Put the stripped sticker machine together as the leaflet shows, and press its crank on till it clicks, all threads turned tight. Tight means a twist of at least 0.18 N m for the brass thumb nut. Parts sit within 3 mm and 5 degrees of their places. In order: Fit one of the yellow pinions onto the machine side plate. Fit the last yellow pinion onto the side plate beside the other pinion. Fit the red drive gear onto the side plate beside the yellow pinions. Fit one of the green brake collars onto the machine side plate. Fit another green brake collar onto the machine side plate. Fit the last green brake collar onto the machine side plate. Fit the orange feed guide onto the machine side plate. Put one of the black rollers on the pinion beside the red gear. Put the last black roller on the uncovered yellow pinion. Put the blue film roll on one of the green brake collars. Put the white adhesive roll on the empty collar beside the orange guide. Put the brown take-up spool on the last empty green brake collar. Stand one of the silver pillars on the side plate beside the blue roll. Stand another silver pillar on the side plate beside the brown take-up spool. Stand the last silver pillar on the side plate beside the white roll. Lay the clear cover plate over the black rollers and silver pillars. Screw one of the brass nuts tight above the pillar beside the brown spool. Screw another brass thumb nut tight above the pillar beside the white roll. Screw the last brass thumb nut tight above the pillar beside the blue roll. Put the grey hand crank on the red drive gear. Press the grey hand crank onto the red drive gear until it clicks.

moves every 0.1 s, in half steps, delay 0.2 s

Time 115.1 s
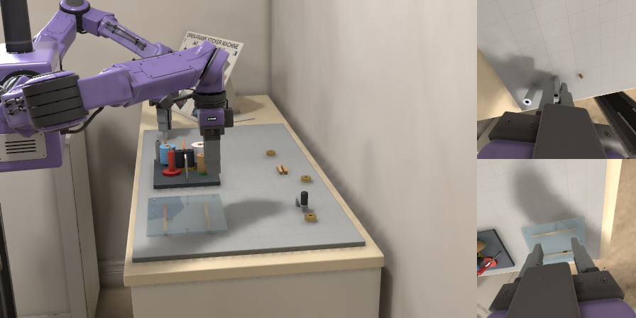C518 R481605565500600500512500401058e420554507 L438628717500600500466500406014e369543754

L518428419e542438458
L529444375e575424438
L534462350500502500500e594426421
L537472338e603434407
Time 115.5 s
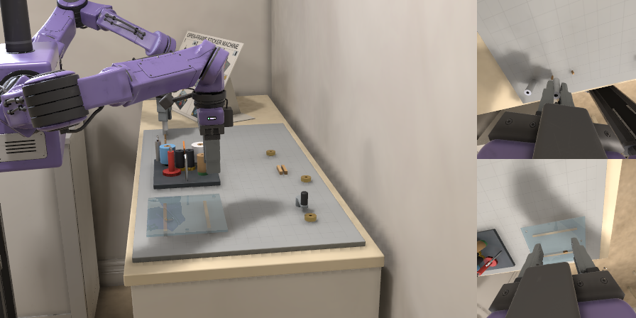C518 R481605565501600500512500401058e420554507 L440617712500600500465500406014e370538751

L535476334498504500500e602446397
L535476334e594456391
L535476332e588468387
L537476332496502500500e580478382
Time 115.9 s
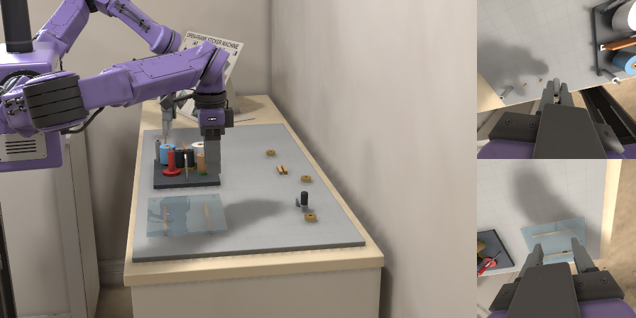C518 R481605565500600500512500401058e420554507 L446611686500600501464501407014e387526737

L537476332498504500500e575488378
L537476334e565496373
L537474334498504498500e557504371
L537474334e549514368
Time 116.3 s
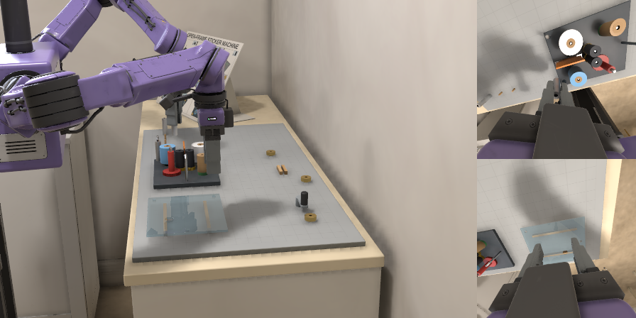C518 R481605565500600500512500401058e420554507 L452607658499600501463501407014e402521716

L535476340e543522370
L529488363498502500500
L521498397
L513504443
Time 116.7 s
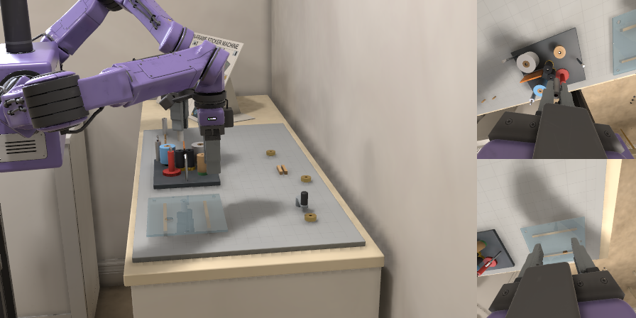C518 R481605565500600500512500401058e420554507 L459603630499600501461501408014e411522694

L507502474
L502500496498500498500
hold
hold
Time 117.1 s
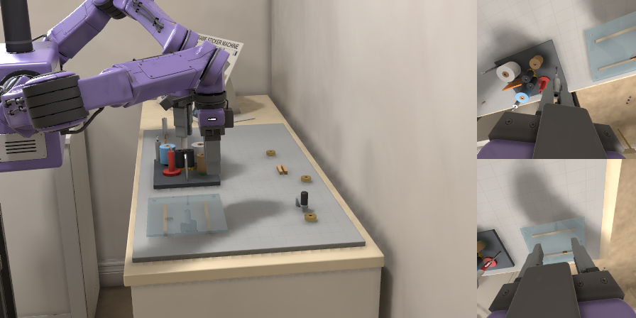C518 R481605565500600500512500401058e420554507 L462603616499600501460500408014e414526682

hold
hold
L500500500
hold
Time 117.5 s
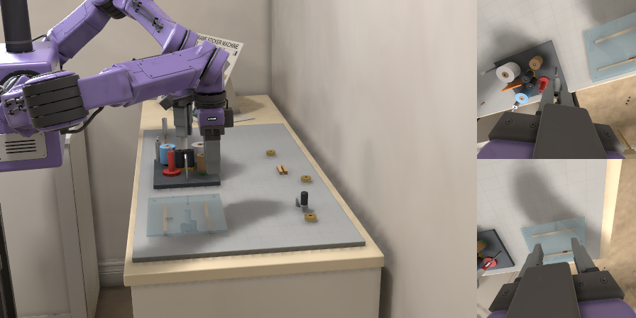C518 R481605565500600500512500401058e420554507 L462603616500600500460500408014e414526682

hold
L502512500
L504522500
L502528500500500502500
L502524500
L500516500
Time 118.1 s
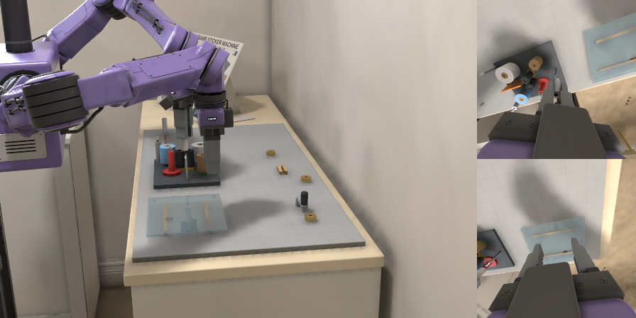C518 R481605565500600500512500401058e420554507 L462604616500600500460500408014e415526682

hold
hold
hold
L502502504496500502500
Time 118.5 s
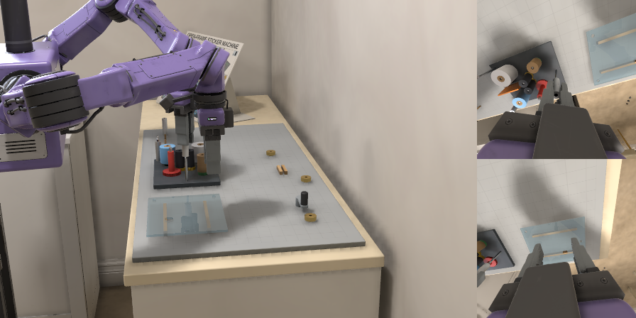C518 R481605565500600500512500401058e420554507 L463608616499600500460500408014e416528681

L504506506492500504500
L504508506490500503500
L502508504
L502510504
L500510502504500498500
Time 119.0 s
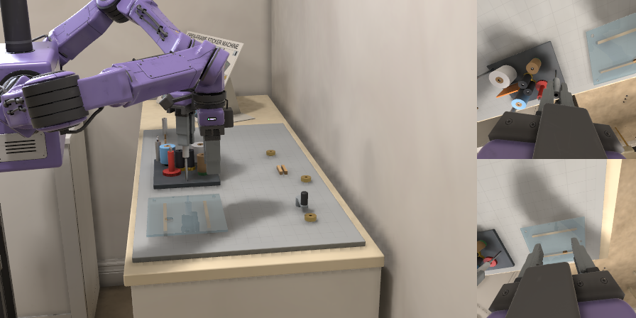C518 R481605565500600500512500401058e420554507 L463608617497600496460495408014e417529684

L500508500508500496500
L498506496512500495500
hold
hold
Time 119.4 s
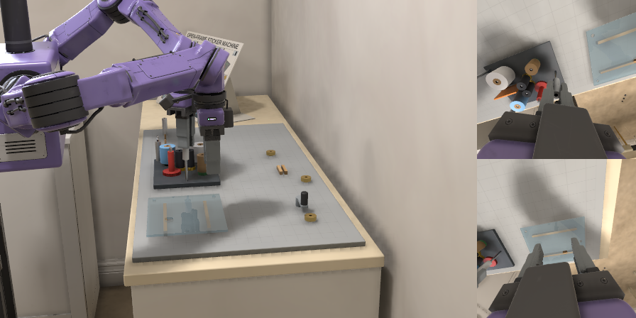C518 R481605565500600500512500401058e420554507 L463610617498600496460496408014e417529683

L500502500
hold
hold
L498520500e508512502
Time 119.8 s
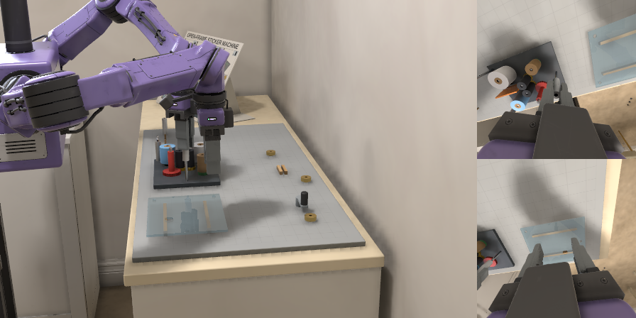C518 R481605565500600500512500401058e420554507 L463611616499600500460500408014e416528681

L498540500
L498560500
L500564500
L500556500
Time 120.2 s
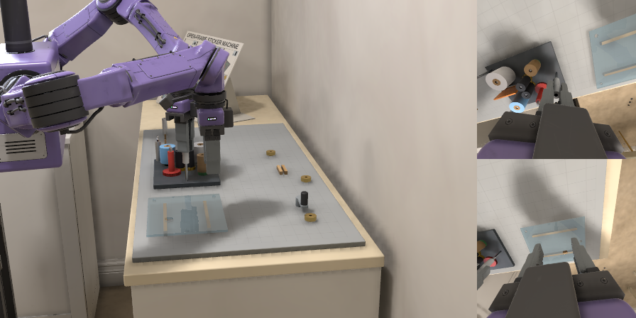C518 R481605565500600500512500401058e420554507 L462613616499600500460500408014e417530681

L500540500
L500522500
hold
hold
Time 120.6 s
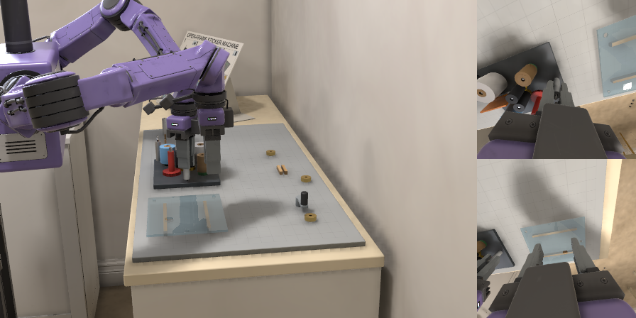C518 R481605565500600500512500401058e420554507 L462623616499600500460500408014e419534679

hold
L500502500500500500511
hold
hold
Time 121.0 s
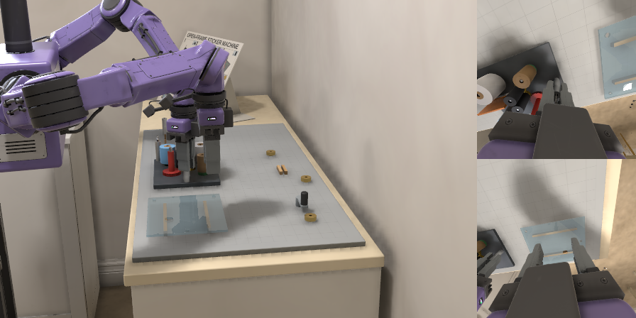C518 R481605565501600500512500401058e420554507 L462624616500600500460500408014e420534679

hold
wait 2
L500472500
L500444502
L497414516500502500500e481466527
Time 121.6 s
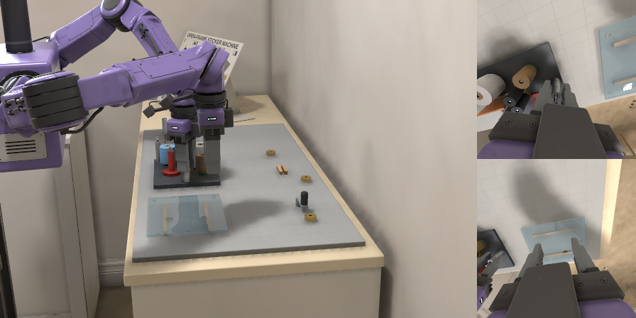C518 R481605565500600500512500401058e420554507 L462624616500600500460500408025e420534679

L492408536500504500500e477460547
L484426579500512500500e474458583
L476456619500520502503e468462610
L468484649500526502500e463474634
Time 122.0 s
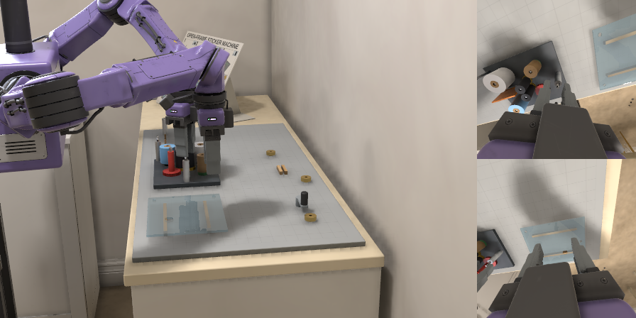C518 R481605565500600500512500401058e420555507 L462613618500600500459500409025e417529683

L466502658500528502503e459486640
L465508660502526500500e452498642
L465512660502526500500e445510637
L465512660502526500500e433520635
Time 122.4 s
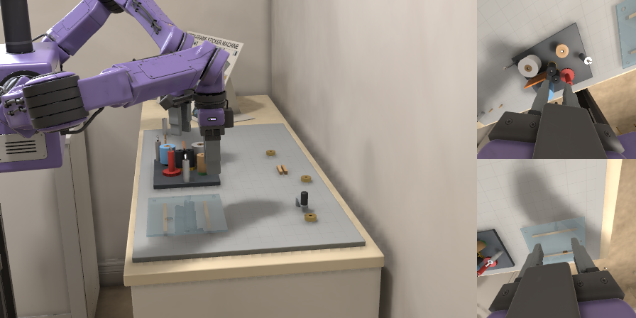C518 R481605565500600500512500401058e420555507 L457607640500600499448499415029e410524704

L463514662502528502504e423530630
L463512662502528502500e415538624
L463512662502526502500e408548617
L465512660502526500500e402558609
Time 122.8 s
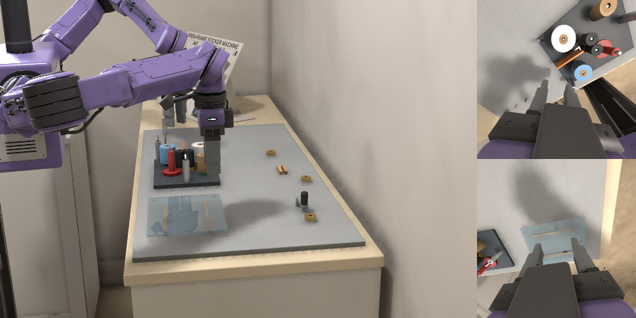C518 R481605565500600500512500401058e420555507 L451609667500600500435500424033e399526727

L465512660502526500500e395568599
L465512660502526500500e391578586
L463512662502526502503e390588574
L463516660502528502500e395596560
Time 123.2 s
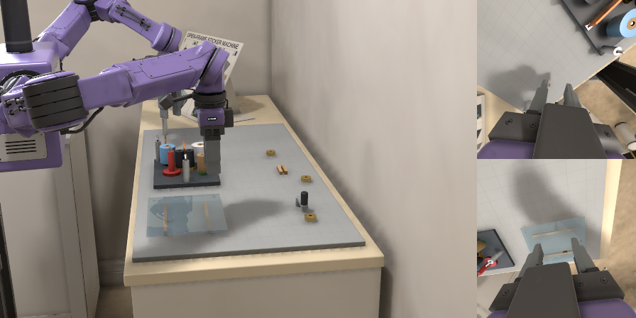C518 R481605565500600500512500401058e420554507 L445610694501600499424500435033e382536747

L466520652502526502500e405598545
L474534617502520502500
L482546575502512502500
L492540536
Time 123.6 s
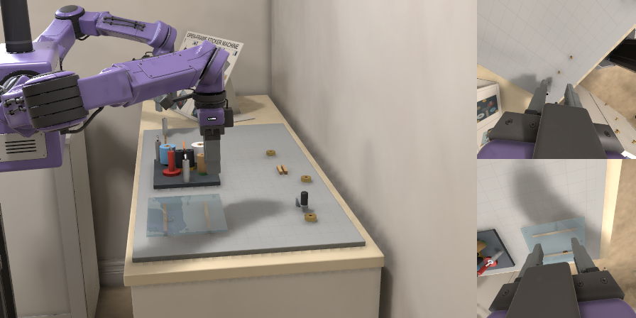C518 R481605565500600500512500401058e420554507 L439613721500600499415500448036e363552758

hold
hold
hold
hold
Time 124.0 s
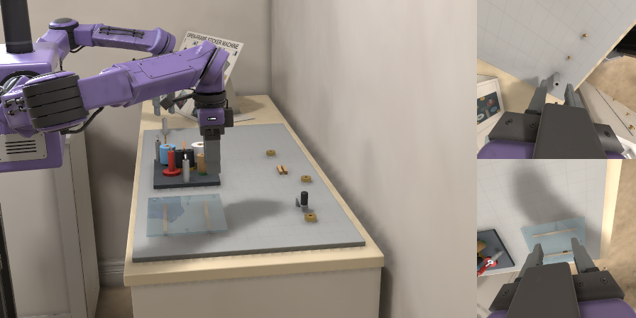C518 R481605565500600500512500401058e420555507 L437619731500600499412499452036e358559760

hold
hold
L498522498
L496542496
L496554498
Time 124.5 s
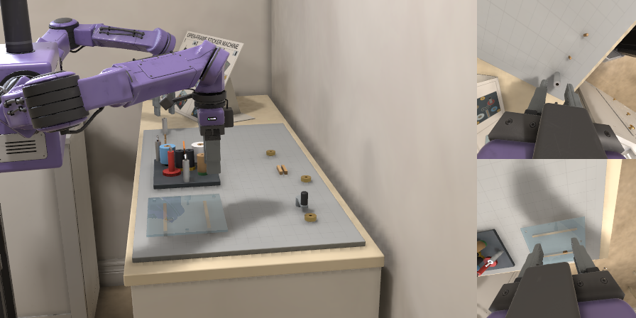C518 R481605565500600500512500401058e420555507 L437619731500600500412500452036e358559760

L498546500500500498500
L500530500
hold
hold
